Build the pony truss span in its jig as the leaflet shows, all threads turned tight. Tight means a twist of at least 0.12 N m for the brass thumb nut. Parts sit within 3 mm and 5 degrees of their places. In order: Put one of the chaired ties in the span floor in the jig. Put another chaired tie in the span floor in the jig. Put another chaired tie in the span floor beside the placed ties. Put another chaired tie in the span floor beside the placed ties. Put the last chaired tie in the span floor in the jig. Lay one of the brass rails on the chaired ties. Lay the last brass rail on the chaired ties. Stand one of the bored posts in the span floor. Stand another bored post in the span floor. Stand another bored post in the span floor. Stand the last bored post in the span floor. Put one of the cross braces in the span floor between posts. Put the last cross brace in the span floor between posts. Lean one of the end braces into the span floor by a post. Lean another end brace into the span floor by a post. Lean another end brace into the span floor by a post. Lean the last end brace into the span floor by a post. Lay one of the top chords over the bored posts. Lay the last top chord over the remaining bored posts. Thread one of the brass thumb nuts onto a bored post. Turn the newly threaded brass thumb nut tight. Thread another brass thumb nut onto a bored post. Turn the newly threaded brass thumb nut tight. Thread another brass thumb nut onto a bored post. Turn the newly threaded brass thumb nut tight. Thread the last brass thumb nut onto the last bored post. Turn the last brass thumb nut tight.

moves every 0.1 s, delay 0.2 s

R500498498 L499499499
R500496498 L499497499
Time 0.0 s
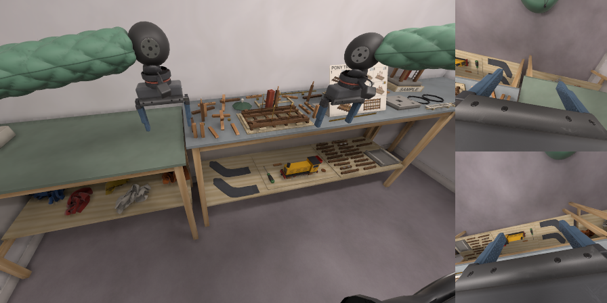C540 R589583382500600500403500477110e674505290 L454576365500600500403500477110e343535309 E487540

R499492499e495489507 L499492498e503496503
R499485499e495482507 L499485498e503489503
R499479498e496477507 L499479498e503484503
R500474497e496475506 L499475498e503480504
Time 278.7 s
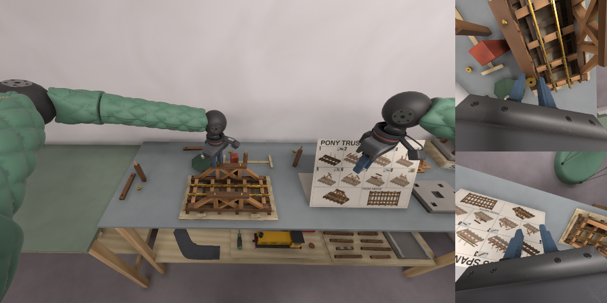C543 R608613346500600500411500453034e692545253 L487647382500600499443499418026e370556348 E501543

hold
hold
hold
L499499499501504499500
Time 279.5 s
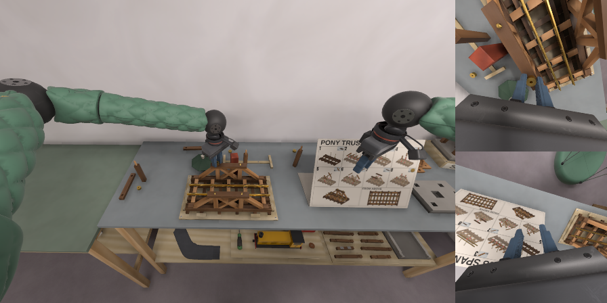C543 R608613346500600500411500453034e692545253 L487646382500600500421500438019e370555349 E501543

L499499499500552500500e505498503
L499499499500552500500
L499499499500553500500e505498503
L499499499500554499500e506497503
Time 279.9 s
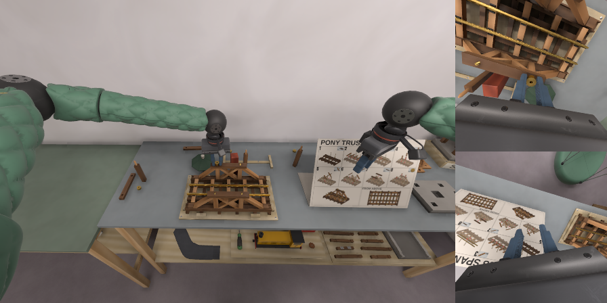C543 R608613346500600500411500453034e692545253 L487647382500600500400500510019e371553349 E501543

Re499497506 L499499499500553499500
L499499499500553500500
L499499499501553500500
L499499499501554499500e506498503
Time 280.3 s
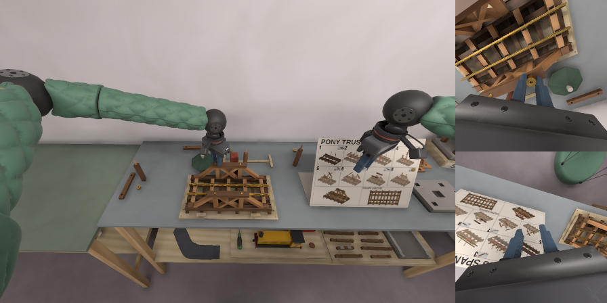C543 R608613346500600500411500453034e692545253 L487647382500600499435500576019e371551349 E501543

L499498499500552500500
L499498499500554500500
L499498499500553500500e506500503
L499498499500553500500
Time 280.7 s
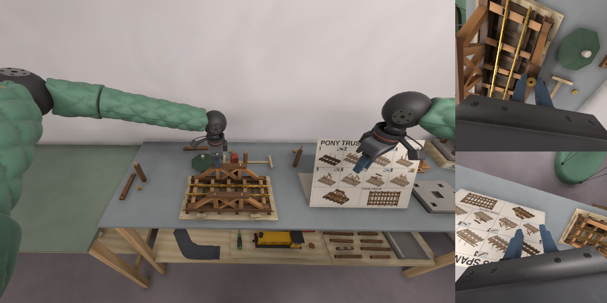C543 R608614346500600500411500453034e692545253 L487647382500600500507500600019e372550349 E501543

L499498499501552499500e504499502
L499498499500552499500
L499498499500552500500e505499503
L499498499501554500500
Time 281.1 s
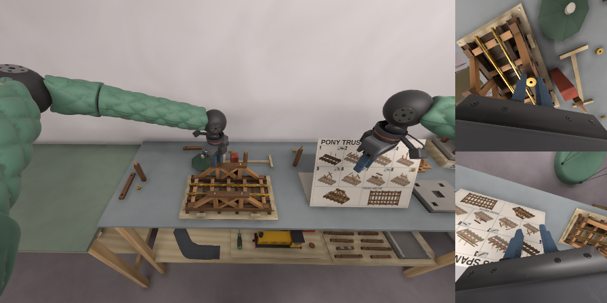C543 R608613346500600500411500453034e692545252 L487647382500600500574500567019e372548349 E501543

L499498499501553500500e506499503
L499498499500553500500
L499498499500554500500e506498503
L499498499500550499500
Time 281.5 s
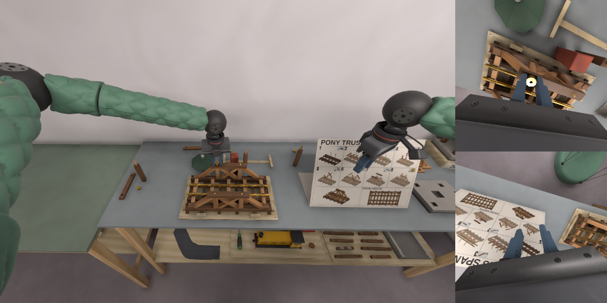C543 R608613346500600500411500453034e692545252 L487646382500600500600500496019e373546350 E501543

L499499499500531499500
L499499499500513500500
hold
hold
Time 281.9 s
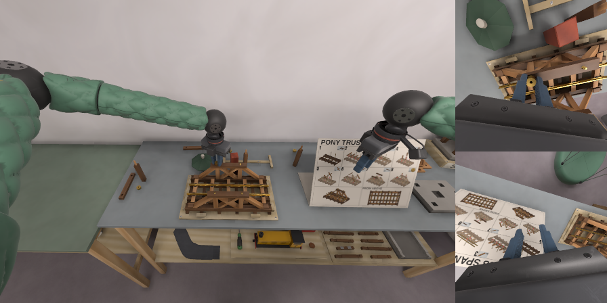C543 R608613346500600500411500453034e692545252 L487646382500600500587500451018e373546350 E501543

L499499499500522500500e505500503
L499499498500540500500
L499499499500533499500
hold
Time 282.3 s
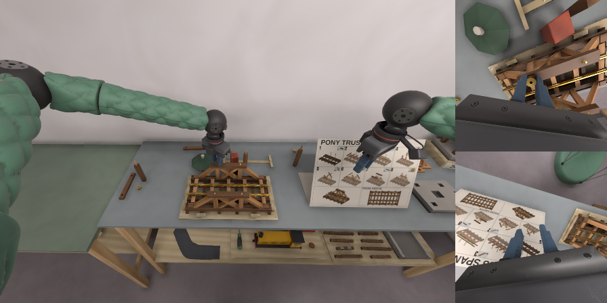C543 R608613346500600500411500453034e692545253 L487647382500600500570500429019e373546350 E501543

hold
hold
L498498499500501500513
hold
hold
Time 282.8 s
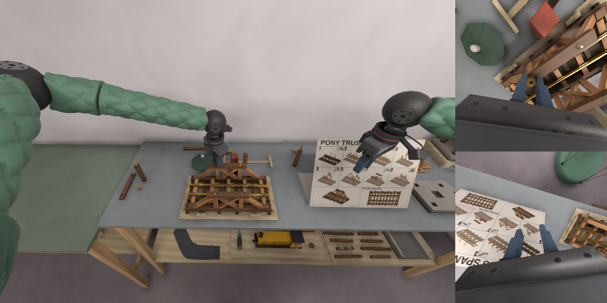C543 R608613346500600500411500453034e692545253 L487647382501600500562499421019e373546350 E501543

hold
R498498499500500500504 L499497498
R494499503500498500500 L499492498
R487501509500496500500 L498484498e503492501
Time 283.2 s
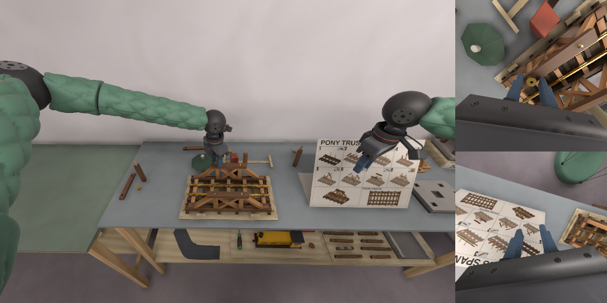C543 R608613346500600500411500453034e692545253 L487647382501600499561499421032e373546349 E501543

R476503519500492500500 L492472497501498500500e495486496
R466505528500488500500 L483463495501495500500e486483490
R460506532500486500500 L469464489500491500500e474485482
R458506534501486500500 L458468485499487500500e465486475
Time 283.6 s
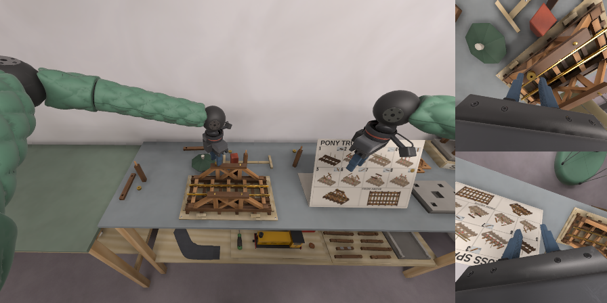C543 R601615352500600500416500446038e687538267 L484639382500600500563500422032e368540347 E501543

R457507533501485500500 L451475482499485500500e460490470
R457507533501485500500 L450479481500485500500e459494467
R458508534500485500500 L449482480500485500500e459497464
R459509534500485500500 L449486480500485500500e462501463
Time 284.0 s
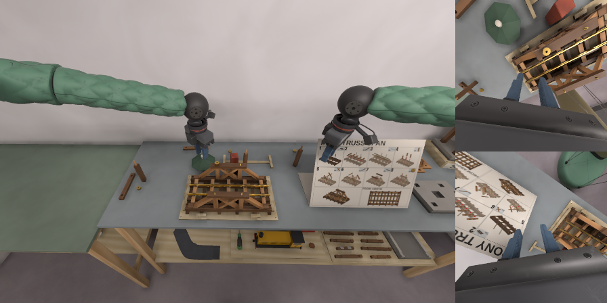C543 R584618367501600500429500429038e677531291 L468627375501600500576499435032e350534332 E501543

R459510535500484501500 L447488481500484501500e460502459
R459510534501485501500 L447491481499484501500e462506458
R459511534501485500500 L447491481499484500500e464506455
R459511534501485500500 L447491480500484500500
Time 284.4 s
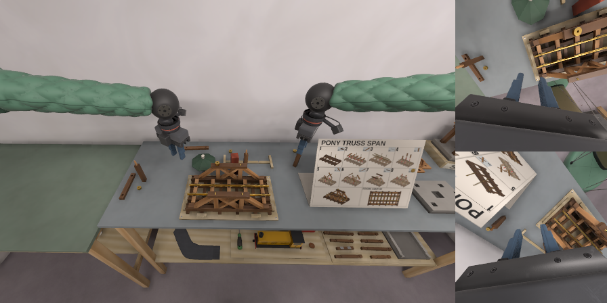C543 R567623381500600499447499415038e663528313 L447621368500600500589500454032e333535313 E501543

R460511534501486500500 L448492481500484501500
R460513534500485500500 L447492480500484501500
R460513534500485500500e453512541 L447492480500484500500e473513448
R461515534501486501500e453512538 L449493480500484500500e477513448
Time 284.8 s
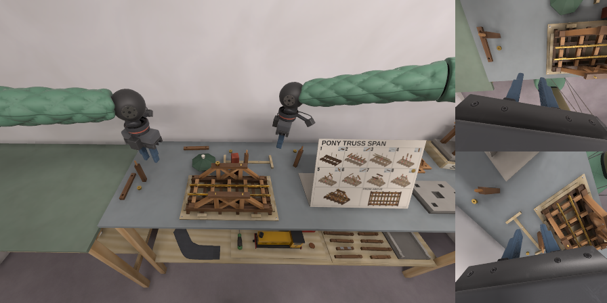C543 R550628396501600500466500406038e646531330 L425618360500600500597500476032e318539289 E501543

R461516534501486501500 L450492481499484500500e481515451
R463517533501485500500 L456491483499486501500e484515456
R463519533501485500500 L467491487500489501500e490510468
R463521533501486500500 L481492492500494501500
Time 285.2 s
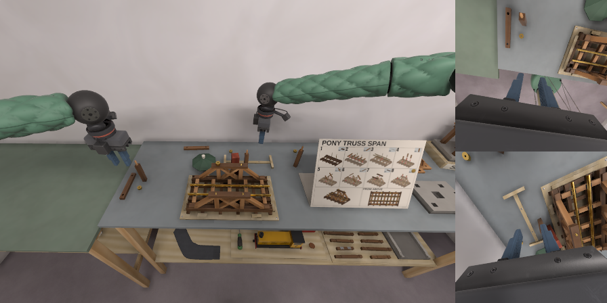C543 R533635411500600499487499401038e629536344 L403616352501600500600499499032e309546265 E501543

R465522532500487500500 L493494496
R466527531500487500500 L499497498500499500500
R467530529501487501500e448531522
R470533526501488501500
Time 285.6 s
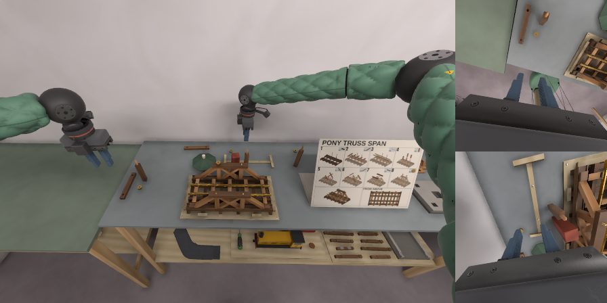C543 R518644425501600499508499400038e610545354 L396613350500600500600500507032e308548259 E501543

R477537520501491500500
R485539513501494500500e463535510
R494531506
R501519502
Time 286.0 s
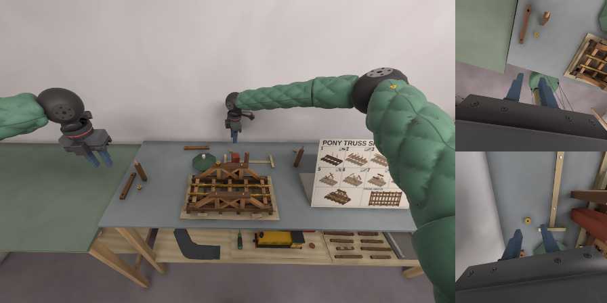C543 R506660435500600499523499403038e595557359 L396613349501600500600499508032e308548258 E501543

R503508499501500500500
R502502498
hold
R500499499
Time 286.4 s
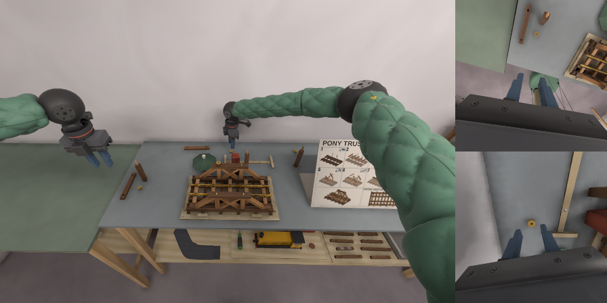C543 R505668436500600500525500403038e593561359 L396613349501600500600499508032e308548258 E501543

hold
R501499499 L501499499
hold
hold
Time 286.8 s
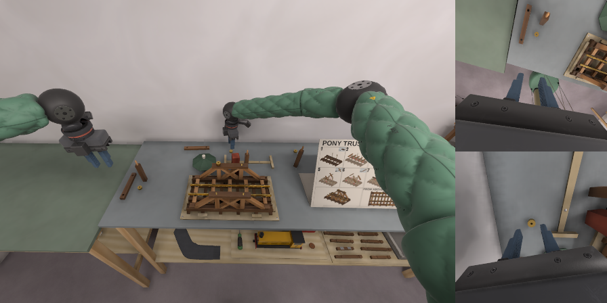C543 R504668436500600500525500403038e593561360 L396614349501600500600499508032e308548259 E501543

R503498499 L503498498
R504498499 L504498499
L503498499
hold
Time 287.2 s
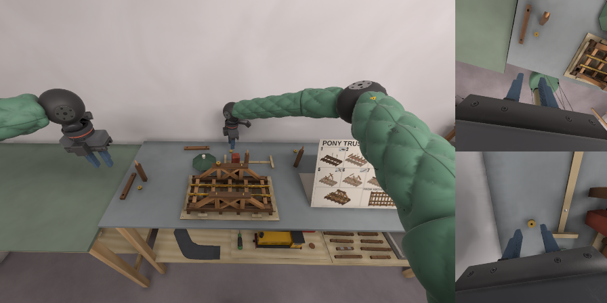C543 R505668436500600500525500403038e593561360 L396614349501600500600499508032e308548259 E501543

hold
R500505498
R499512497
R499521497
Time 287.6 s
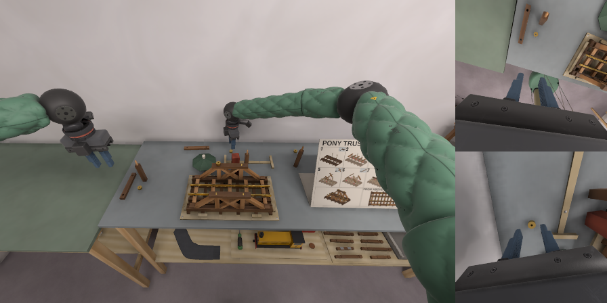C543 R505668436500600500525500403038e593562359 L397614349501600500600499508032e308548259 E501543

R500525499e483522502
R501521499
R501511499
R501504498
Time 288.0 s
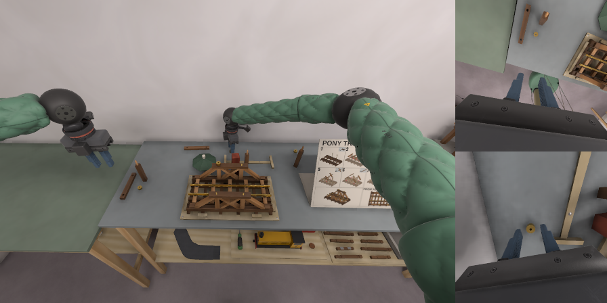C543 R505678436500600500525500403038e590567360 L397614349501600500600499508032e308548259 E501543

hold
hold
R501498499500500500462
hold
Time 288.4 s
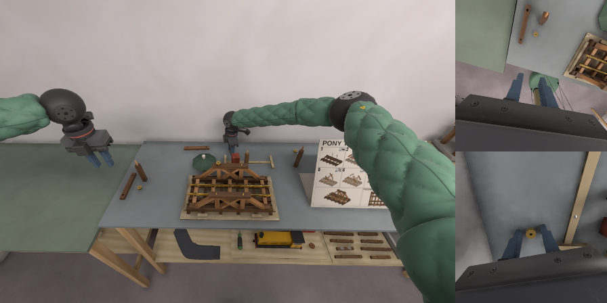C543 R505680436500600500525500403038e590568360 L397614349501600500600499508032e308548259 E501543

R501499499
hold
hold
hold
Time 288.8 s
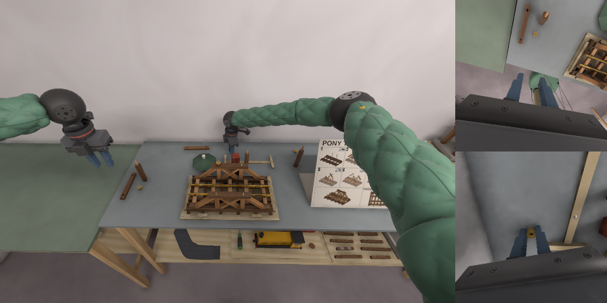C543 R505680436500600500525499403018e590569360 L397614349501600500600499508032e308548259 E501543

hold
hold
R501499499
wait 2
R501494499 L501506501500500501506
R501487499 L501515506500499501500
R501474496500498500500 L501526517500496500500
R502463491500495500500e505482500 L500534527500493500500
R504454484500491500500e511475499 L500541532500492500500
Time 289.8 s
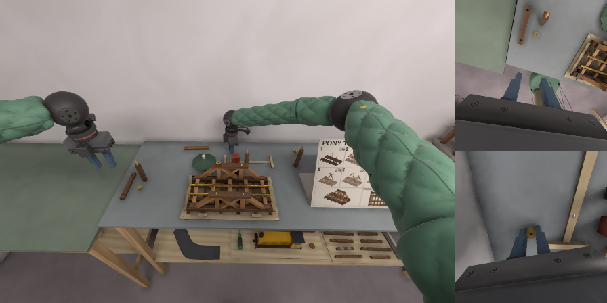C543 R505677436501600500525500403018e592566360 L397618352500600500600500509038e309548263 E501543

R505453476500488501500e516474497 L500543532501493500500
R506454469500485500500e519475495 L500547530501494500500
R507458466500483500500e519479494 L500548524501494500500
R507462465499481500500e518480493 L500551517
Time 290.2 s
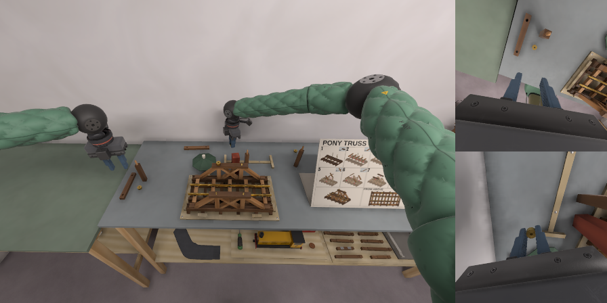C544 R506659428500600501538501408018e602552357 L396636365500600499598500519038e313547277 E501543

R507466465499481500500e516482493 L500549511501497500500
R507470465499481500500 L500537505
R507473465499481500500 L500521501
R507476464500481500500 L501509499
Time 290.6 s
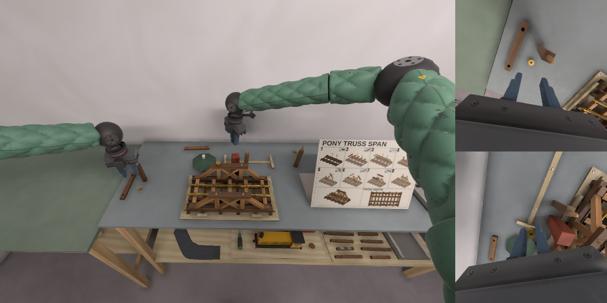C544 R508644414500600501561500421018e612542353 L396657372501600500597500525038e317551287 E501543

R507479464500482500500e513491493 L502502498
R508482465500482500500e510491494 L501500498
R507486466499482500500e508494495
R507491466499481500500
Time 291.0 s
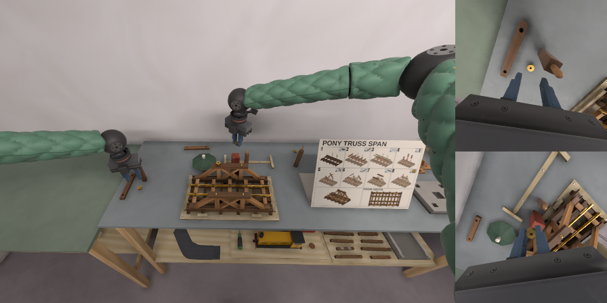C543 R511635400500600501580500440018e620536348 L396662372501600500597499525038e317552288 E501543

R506497467500482500500
R506508471500485500500
R505517475500487500500
R504521485499492500500e496512504
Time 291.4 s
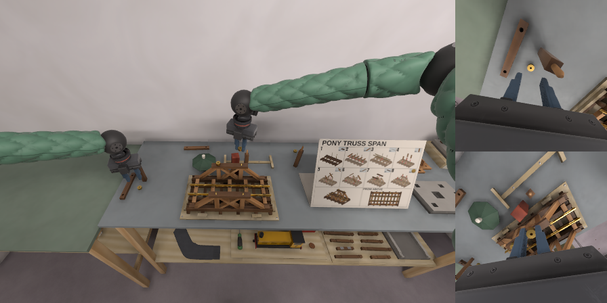C543 R513632387500600501593500464018e626535345 L395662373501600500597499525038e317552288 E501543

R503519493
R501513498
R501508499
R501505499501500500500
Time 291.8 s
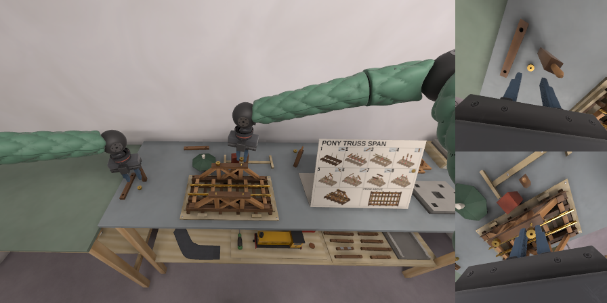C543 R514641381500600500596500473018e626539346 L395662373501600500597499525038e317552288 E501543

R501503499
hold
hold
R501500498
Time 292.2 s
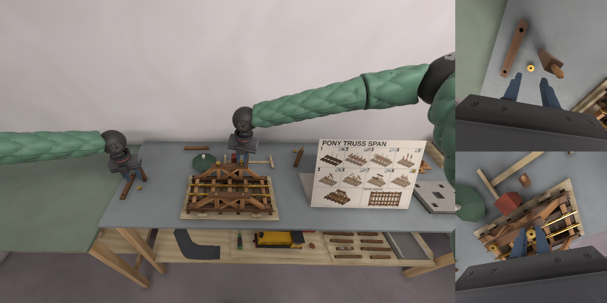C543 R514644382500600501596500473018e626540346 L395662372501600500597499525038e317552288 E501543

hold
R501499499
hold
hold
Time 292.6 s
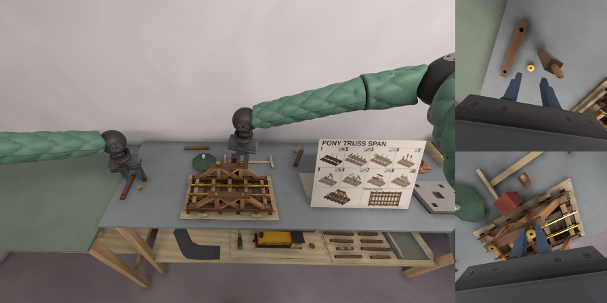C543 R514644381500600501596500473018e626540346 L395662372501600500597499525038e317552288 E501543

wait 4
L500498499
hold
hold
hold
R502499499
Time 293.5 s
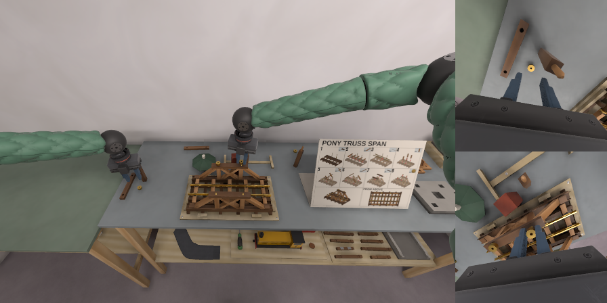C543 R514644382500600501596500473018e626540346 L395662373501600500597499525038e317552288 E501543

R502500499
R502501499
R501501499
R501501499
R501501499
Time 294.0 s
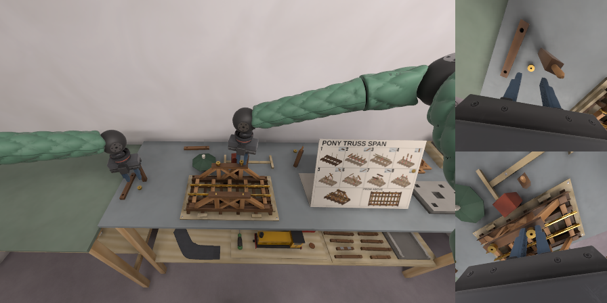C543 R514645382500600500596500473018e626540346 L395662373501600500597499525038e317552288 E501543

R501503499
R501504499
hold
hold
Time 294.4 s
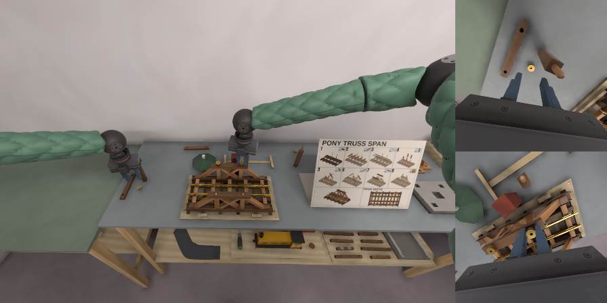C543 R514646382500600500596500473018e626541346 L395662373501600500597499525038e317552288 E501543

R501500498500522500500e495503503
R501500498500544500500
R501500498500553500500e496506503
R500500498500555500500
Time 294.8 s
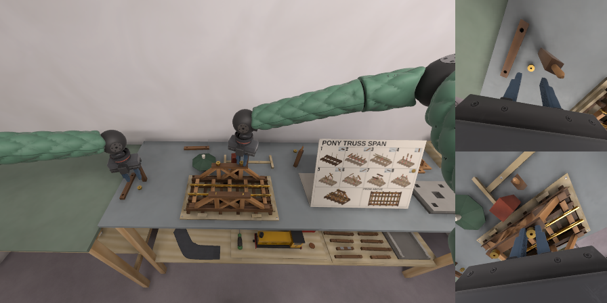C543 R515646382501600500584500446018e626541346 L395662373501600500597499525038e317552288 E501543

R500500499500556500500e496504503
R500500499500555500500
R500500499500556500500e496507503
R500500499501555501500
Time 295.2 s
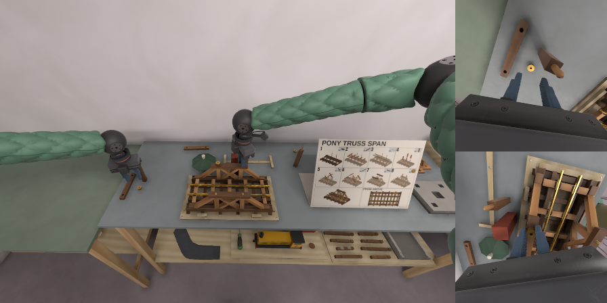C543 R514646382501600500520500402018e626542347 L395662373501600500597499525038e317552288 E501543

R500500500501556501500e495506503
R500500500500554500500
R500500500500554500500e495505503
R500500500501554501500
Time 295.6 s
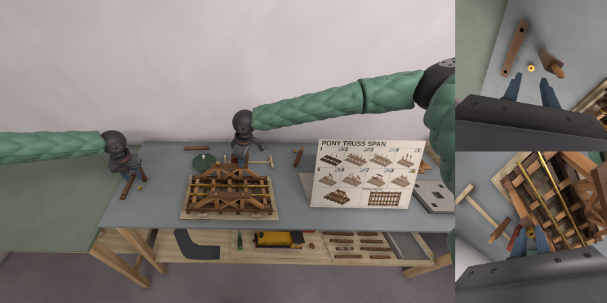C543 R515646382501600499444500417018e626543347 L395662373501600500597499525038e317553288 E501543

R500500500501554501500e497505502
R500500501501556500500
R501500501501556500500e495505503
R501500501501554500500
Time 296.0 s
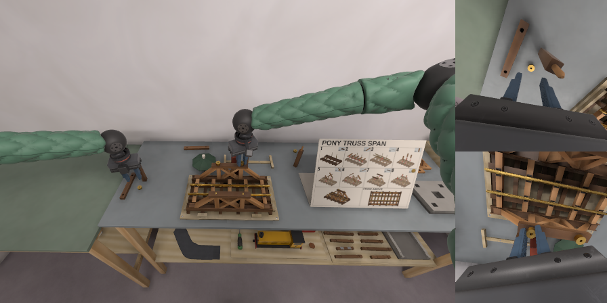C543 R514646381501600499402500482018e626544347 L395662373501600500597499525038e317553288 E501543

R501500501501555500500e497506502
R501500501501555500500
R502500501501555500500e497505502
R502500501501554500500
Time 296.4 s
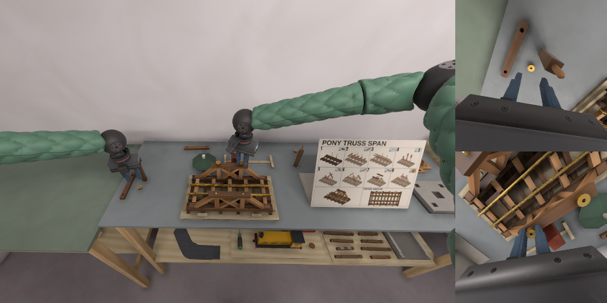C543 R514646382500600499418501558018e627544346 L395662373501600500597499525038e317552288 E501543

R502500501501555500500e495504503
R502500500501551500510
R502500500501533499508
R502499500
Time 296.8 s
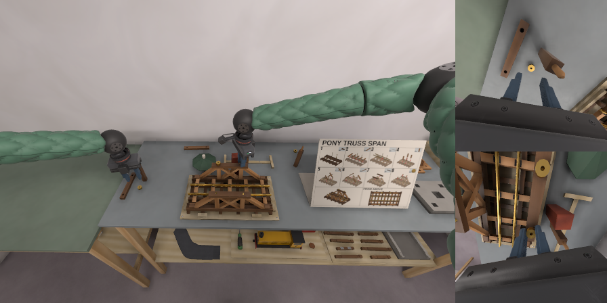C543 R514647382499600499481501598019e628546346 L395662373501600500597499525038e317553288 E501543

R501497499501502500500
hold
R501498498500500500500 L501498498
hold
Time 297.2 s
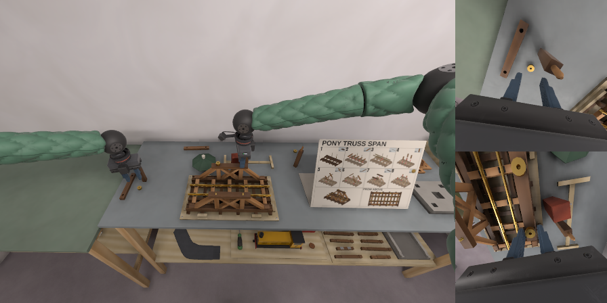C543 R514647382500600500493500600026e628546345 L395662372501600500597499525038e317552288 E501543

hold
hold
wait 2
R501499498
R501499497500496500500
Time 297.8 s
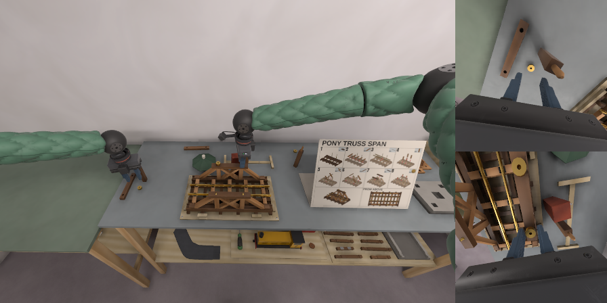C543 R514646382500600500493500600026e628546346 L395662372501600500597499525038e317552288 E501543

R500499497500477500500e495501503
R500499498500457500500
R501498499500447500500e495500503
R502498499500444500500
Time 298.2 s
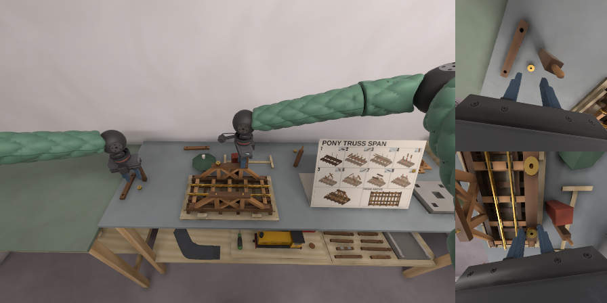C543 R514646381500600500462500593026e627545346 L395662373501600500597499525038e317552288 E501543

R501498499500443500500e495500503
R501500499500443500500
R501498499500444500500e495500503
R501499499500443500500
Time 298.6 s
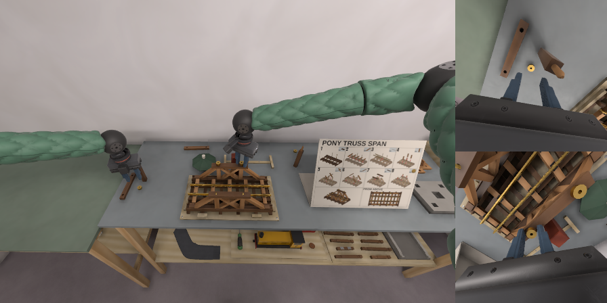C543 R514646381500600500407500536026e627544346 L395662372501600500597499525038e317552288 E501543

R501498499500443500500e495500503
R501499498500444500500
R501498499500443500500e495500503
R501499499500444500500
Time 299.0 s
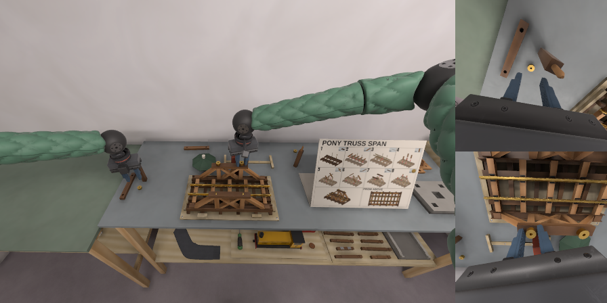C543 R514646381500600500410500456026e627543346 L395662372501600500597499525038e317552288 E501543

R501499499500445500500e495501503
R501500498500445500500
R501498499500443500500e492500504
R501498499500443500500
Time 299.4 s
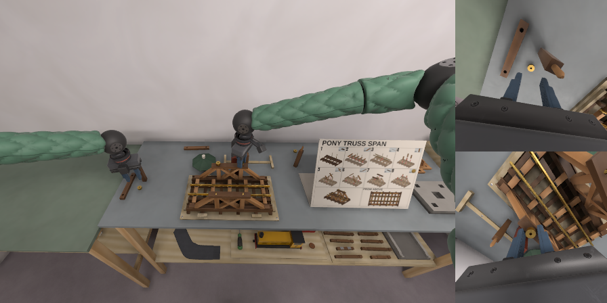C543 R514646381500600500470500405026e626543346 L395662372501600500597499525038e317552288 E501543

R501498499500445500500e495501503
R501500498500445500500
R501499499500444500500e495500503
R501499499500443500500
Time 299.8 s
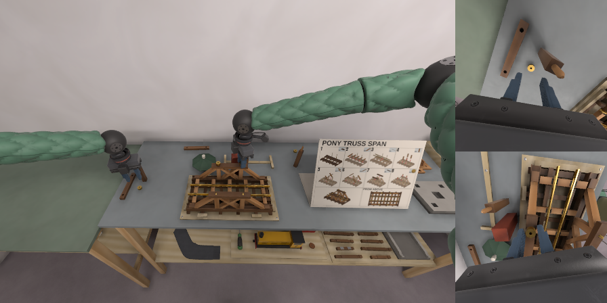C543 R514646381500600500549500413026e626542346 L395662372501600500597499525038e317552288 E501543

R501498499501443500500
R501499499500444500500e495502503
R501499499500444500500
R501498499500443500500e495501503
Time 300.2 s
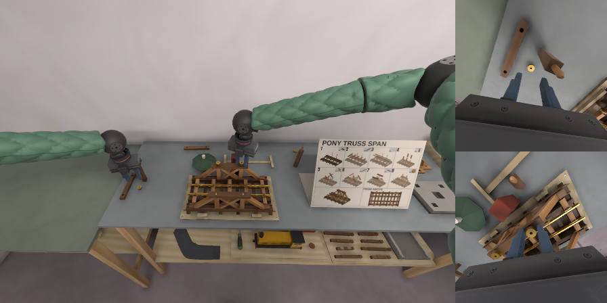C543 R514646381500600500597500477026e626542346 L395662372501600500597499525038e317552288 E501543

R501498498500444500500
R501498499500443500500e495501503
R501499499500444500500
R501498499500448501500e494503503
